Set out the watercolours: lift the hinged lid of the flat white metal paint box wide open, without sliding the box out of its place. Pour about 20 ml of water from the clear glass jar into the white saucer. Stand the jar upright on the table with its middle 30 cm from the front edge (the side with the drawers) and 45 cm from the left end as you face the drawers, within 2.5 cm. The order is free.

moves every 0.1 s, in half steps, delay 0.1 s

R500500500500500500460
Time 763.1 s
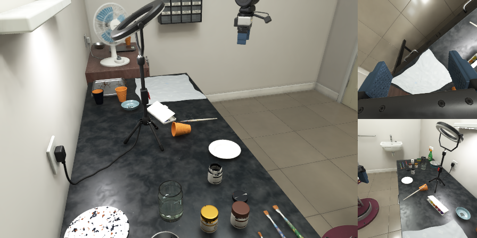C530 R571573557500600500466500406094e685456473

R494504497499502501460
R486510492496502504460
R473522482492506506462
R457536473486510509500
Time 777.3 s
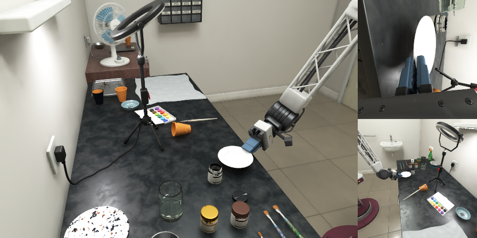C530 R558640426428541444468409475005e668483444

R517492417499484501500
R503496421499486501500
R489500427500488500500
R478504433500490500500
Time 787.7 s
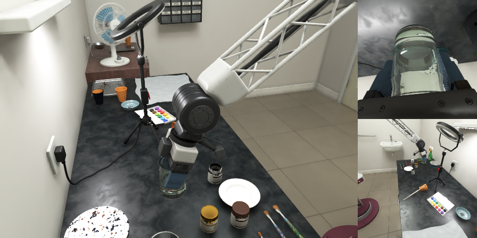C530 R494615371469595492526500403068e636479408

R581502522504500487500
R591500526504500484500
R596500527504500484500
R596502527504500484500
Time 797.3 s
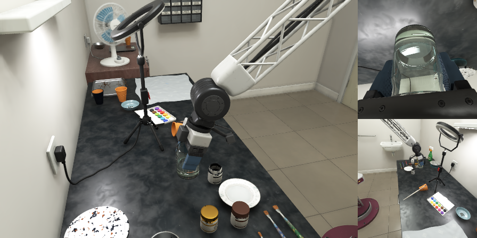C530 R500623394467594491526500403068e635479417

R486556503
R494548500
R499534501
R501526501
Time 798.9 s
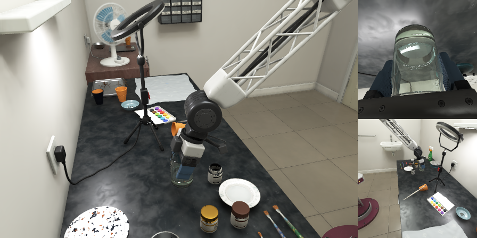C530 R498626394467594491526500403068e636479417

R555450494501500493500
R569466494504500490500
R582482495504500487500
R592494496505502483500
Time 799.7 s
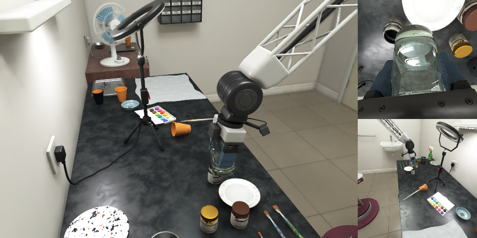C530 R532617392485599496526500403068e657465417

R599502497505500480500
R596502497505500480500
R589504496506500479500
R571510495506500476500
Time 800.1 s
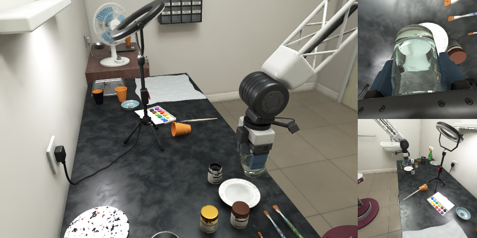C530 R553617391499600500526500403068e665460416

R548516496505500474500
R523526496508500471500
R500532494509500470500
R486536495509500467500
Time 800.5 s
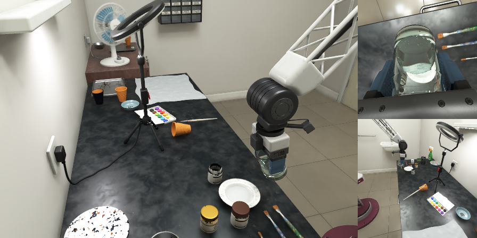C530 R561622390519598505526500403068e658464414

R480534495508500469500
R483532495508500471500
R487530496508500474500
R493526499506500476500
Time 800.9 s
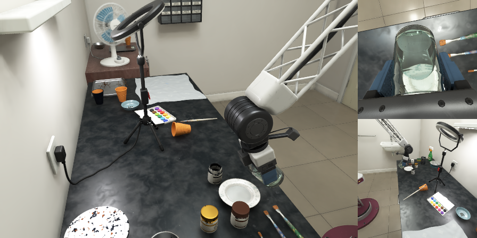C530 R558629389540591511526500403068e644474410

R497520500505500477500
R500516500505500480500
R500512500505500486500
R500508500504500490500
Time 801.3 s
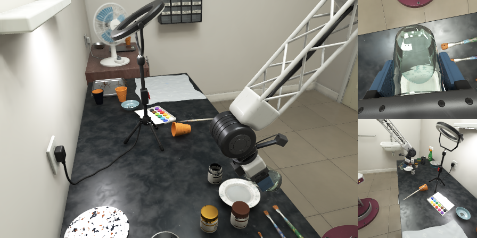C530 R557634389554583514526500403068e636480408

R500504500501500493500
R500502500501500493500
R500500500503500491500
R499500499502500489500
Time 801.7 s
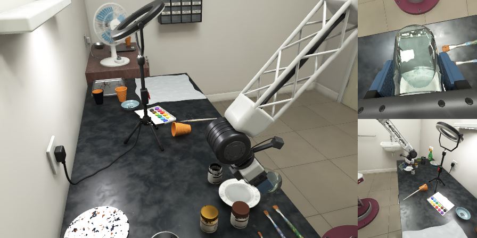C530 R557635389558580515526500403068e633482407

R500500500504500484500
R500500500507500481500
R500502500505500480500
R500500500505500480500
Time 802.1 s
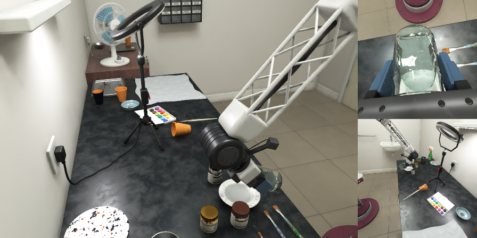C530 R557635389567572518526500403068e628487406

R500500500505500483500
R499500499504500487500
hold
R500500500501500496500
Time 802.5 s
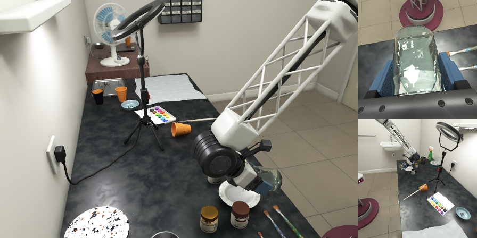C530 R557635389574564520526500403068e625490405

R501500501501500499500
hold
R500498500499500504500
R500498500496500513500
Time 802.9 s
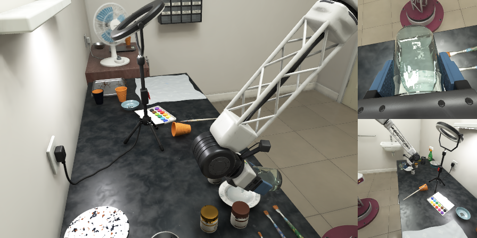C530 R557635389574564520526500403068e625490405

R500496500492500523500
R499494499492500529500
R499492499492500531500
R499482499492500531500
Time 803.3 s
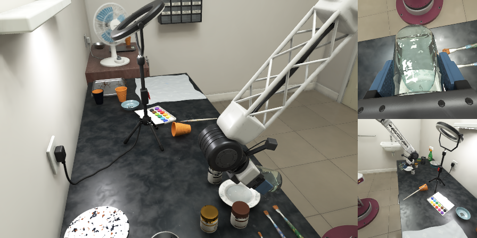C530 R557635389562577517526500403068e633483407

R497474500492500529500e546452513
R497476500494500524500
R499482499495500517500
R499488499496500510500
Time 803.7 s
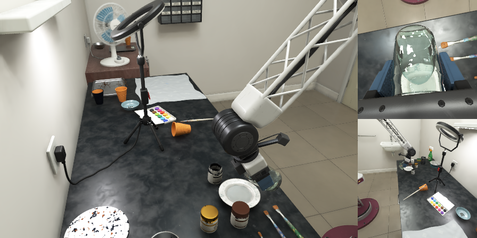C530 R557631389545588512526500403068e641475409

hold
hold
hold
hold
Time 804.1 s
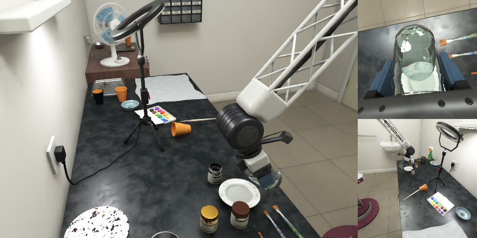C530 R557630388542590511526500403068e642474410

hold
hold
hold
hold
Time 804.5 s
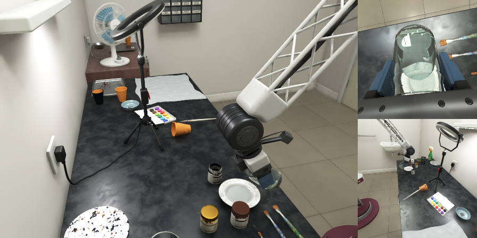C530 R557630388542590511526500403068e642474410

hold
hold
hold
hold
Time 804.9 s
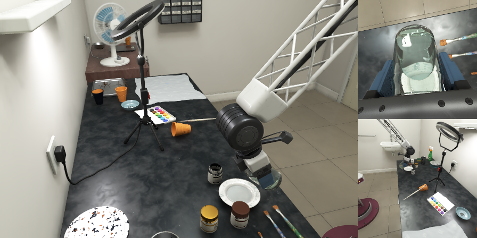C530 R557630388542590511526500403068e642474410

hold
hold
hold
hold
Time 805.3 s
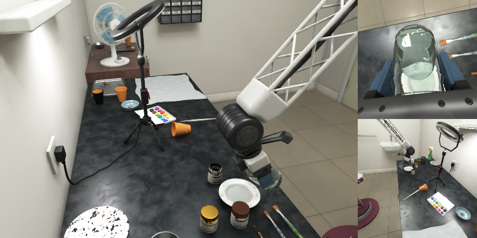C530 R557630388542590511526500403068e642474410

hold
hold
hold
hold
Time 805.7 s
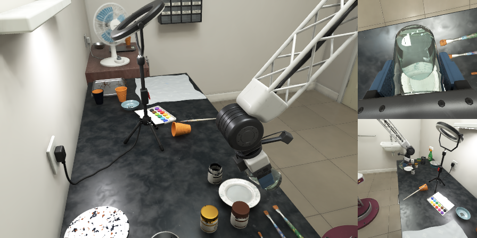C530 R557630388542590511526500403068e642474410

hold
hold
R501494501500500503500
R506488503497500509500
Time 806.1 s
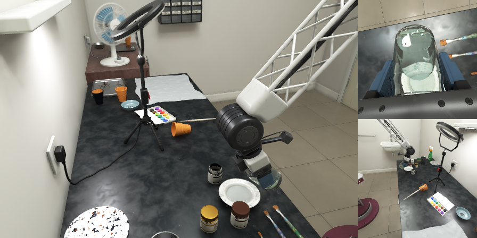C530 R557630388542590511526500403068e643474410

R511478502496500516500
R516470504494500521500
R517464505492500529500
R517460505491500533500
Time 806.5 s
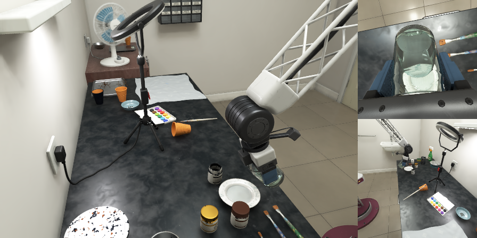C530 R559626389530595508526500403068e654466413

R506462505492500531500
R489468506492500529500
R462476505494500524500
R438484505494500521500
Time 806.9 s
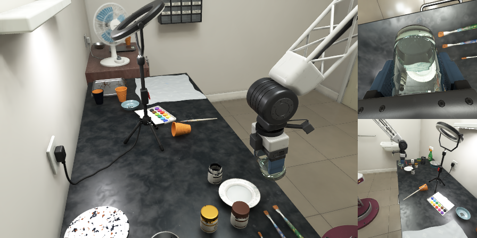C530 R559619390507600502526500403068e665460416

R419492504495500520500
R410496506495500520500
R405496504495500517500
R404496503495500517500
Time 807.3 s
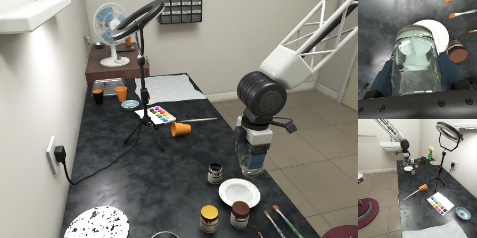C530 R541617392492600498526500403068e658463417

R405496504495500520500
R405498504495500520500
R405496504495500517500
R407498503495500517500
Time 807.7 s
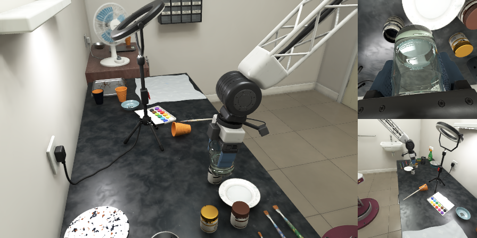C530 R521617392478597494526500403068e649469417

R414506504496500516500
R422518507496500513500
R438532508497500509500
R452544507
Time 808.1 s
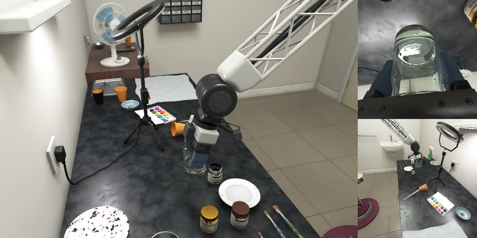C530 R503619394469595491526500403068e639476418

R468552505500500503500
R482556505
R492550503
R497542500
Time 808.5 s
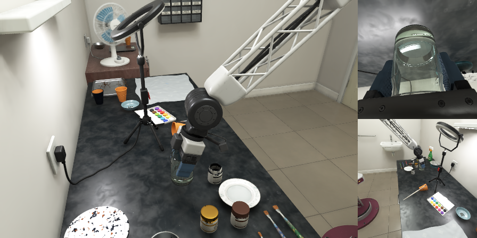C530 R497631395467594491526500403068e631483417

R499530499
R501522499
R500510500
R500504500
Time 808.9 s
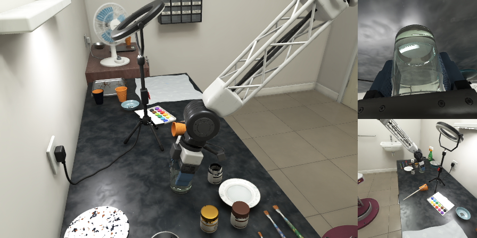C530 R497637395467594491526500403068e628485417

hold
hold
hold
R501500501500500500519
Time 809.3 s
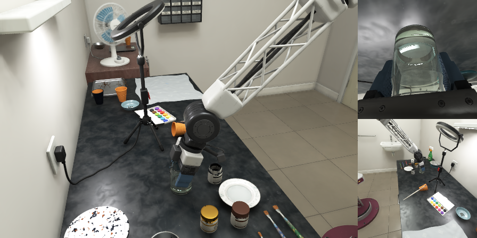C530 R497638395467594491526500403068e628486417

hold
hold
hold
hold
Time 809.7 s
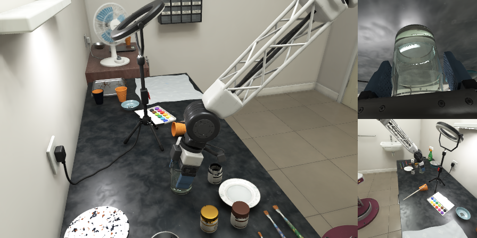C530 R497637395467594491526500403087e628485417

hold
hold
hold
R501494499
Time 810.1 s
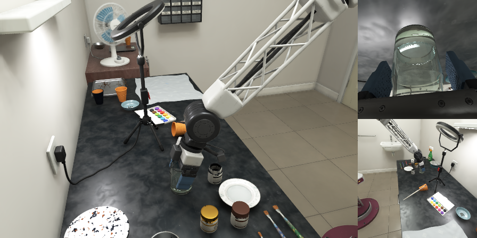C530 R497638395467594491526500403087e628485417

R503484500
R507468501
R510458504
R514448502497504500500
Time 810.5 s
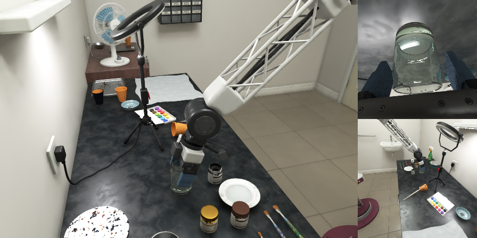C530 R498633395467594491526500403087e632482417

R520448502493506499500
R530454501486512498500
R537464502480516498460
R542474502476520499460
